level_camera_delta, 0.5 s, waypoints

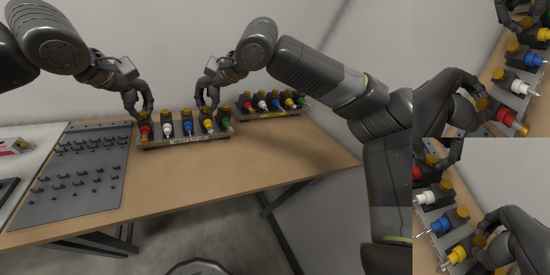R 19 257 377, 0 100 0, -69 1 72, 17, tips 14 31 124, 24 63 125, 6 63 124, -10 40 61, -21 40 55. L -171 256 329, -1 100 -1, -31 -1 -95, 17, tips 16 -32 124, 24 -63 124, 6 -64 124, -10 -40 61, -21 -39 55. Base. Head -15 31. Camera 362, 5 72 69, 100 -7 0

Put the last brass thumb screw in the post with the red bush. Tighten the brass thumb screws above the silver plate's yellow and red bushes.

R498499501501614500486t502508498i499497499m500496499r500501497l500501497 L499499501500613498486t500491497i499505499m500505499r500499496l500499497 B500500500
